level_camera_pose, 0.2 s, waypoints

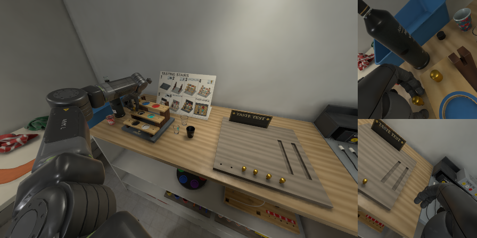R 473 277 37, 3 100 8, 37 -9 92, 72, tips 15 3 125, 24 90 126, 6 90 125, -10 40 66, -21 39 59. L -299 399 660, -1 100 -1, 89 1 -46, 24, tips 15 -27 124, 23 -66 125, 7 -67 125, -10 -41 63, -22 -40 57. Base. Head 37 34. Camera 511, -2 59 80, 100 3 0
R618569259503600508537491592072t500500500i500500500m500500500r500500500l500500500 L425600415499600499589501454024t500500500i500500500m500500500r500500500l500500500 B500500500 E500500

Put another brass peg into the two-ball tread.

R618569259503600508538491592072r500500499l500500499 L425596415500600500589500454024r500500503l501500502 B500500499
